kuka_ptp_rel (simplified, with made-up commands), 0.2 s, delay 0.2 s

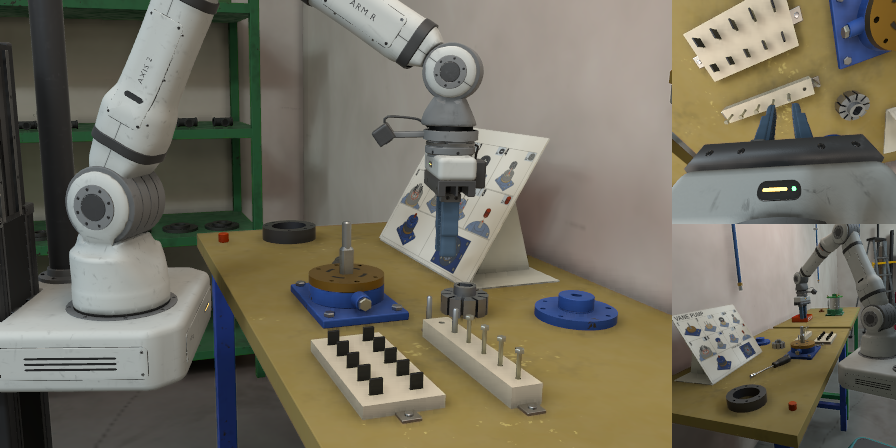R joints 18 19 105 0 56 -18, 530 -151 152, -1 0 -100, 0 100 0, 22. Torso joints 435. Base. Camera 352 -1056 368, 3 98 -20, 100 -3 0

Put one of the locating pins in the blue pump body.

PTP_REL {A1 -0.12, A2 1.35, A3 0.72, A4 -0.01, A5 -2.07, A6 0.13}
